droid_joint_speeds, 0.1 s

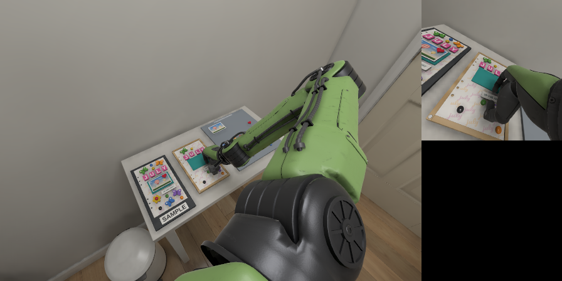R joints -54 94 126 -44 116, 358 -374 7, 5 10 -99, 93 -38 1, 12, tips 17 28 106, 18 66 107, 7 43 74, -10 40 66. Torso joints 679. Base. Head -51 48. Camera 100 -62 624, 42 -52 -75, -78 -63 0

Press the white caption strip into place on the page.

[-0.19, 0.19, 0.13, -0.30, 0.73, 0.87, 0.000, 0.000, 0.000, 0.000, 0.000, 0.000, 0.000, 0.000, 0.000, 0.000, 0.000, 0.000, 0.006, 0.000, 0.000, 0.00, 0.00, 0.00]
